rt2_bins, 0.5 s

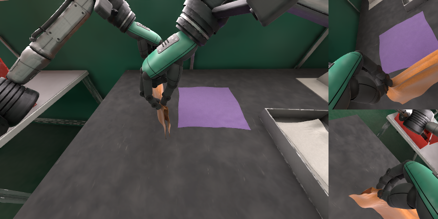R 417 70 164, 0 1 -100, -33 94 1, 0, tips 15 50 123, 24 62 125, 6 62 123, -10 43 56, -22 42 51. L 595 145 163, 0 0 -100, -37 93 1, 0, tips 12 -45 122, 24 -48 125, 6 -58 123, -10 -43 56, -22 -42 51. Base. Head 12 28. Camera 226 19 339, 67 18 -72, 20 -98 -7

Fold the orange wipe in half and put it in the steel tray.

0 114 92 130 127 128 146 255 128 128 128 128 128 128 128 128 128 128 128 128 128 128 128 108 105 130 128 128 138 255 128 128 128 128 128 128 128 128 128 128 128 128 128 128 128 128 128 128 128 128
